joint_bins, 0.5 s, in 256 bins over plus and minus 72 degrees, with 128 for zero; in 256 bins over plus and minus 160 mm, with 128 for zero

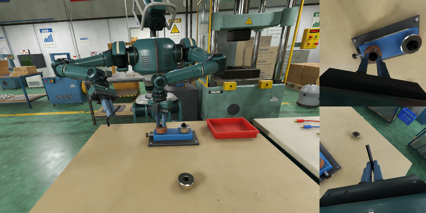R joints 68 73 -78 125 -131 45 -170, 500 -236 206, 70 30 -65, 65 -65 40, 7. L joints 81 10 -98 93 -99 81 -136, 400 -29 91, 0 0 -100, 65 76 0, 24. Torso joints 474. Base. Camera 1091 -116 434, -93 11 -34, 14 99 -5

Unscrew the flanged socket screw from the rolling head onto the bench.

128 128 128 128 128 128 128 0 129 128 127 128 129 127 103 55 128 128 128 128
